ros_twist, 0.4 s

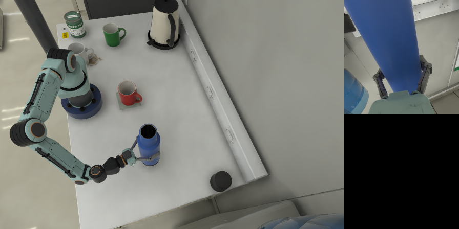R 232 -336 167, 97 25 2, -25 97 -3, 72. Camera 156 -587 907, 22 41 -88, 95 -30 9

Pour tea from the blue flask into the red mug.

twist: {linear: {x: 0.031, y: 0.133, z: 0.001}, angular: {x: -0.15, y: -0.09, z: 0.65}}
gripper: {position: 0.062}
